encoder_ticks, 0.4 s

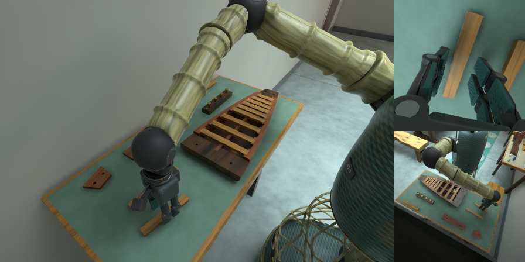R joints 113 5 67 95 -68 -69 22, 661 211 45, 1 0 -100, 86 -50 1, 42. Torso joints 475. Base. Camera 492 467 587, 22 -71 -67, -96 -29 0
3334,2103,2815,3126,1277,1261,2293,42,475,0,0,2048

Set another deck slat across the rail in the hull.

3332,2103,2812,3127,1274,1266,2294,42,474,0,0,2048
